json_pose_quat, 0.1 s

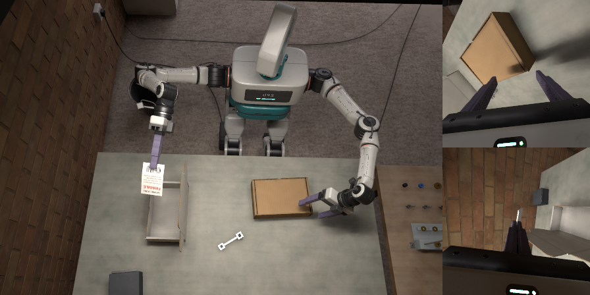R 553 -424 406, 92 -13 -36, -36 6 -93, 0. L 616 192 120, 5 -50 -86, 34 82 -46, 100. Base. Camera 941 -176 1518, -39 -1 -92, -5 100 1
{"right": {"position": [0.553, -0.424, 0.406], "rotation": [0.372, -0.538, 0.627, -0.424], "gripper": 0.000}, "left": {"position": [0.616, 0.192, 0.120], "rotation": [0.067, 0.161, 0.952, -0.253], "gripper": 0.100}, "base": [0.000, 0.000, 0.000]}

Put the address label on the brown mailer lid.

{"right": {"position": [0.552, -0.363, 0.428], "rotation": [0.372, -0.539, 0.627, -0.422]}}
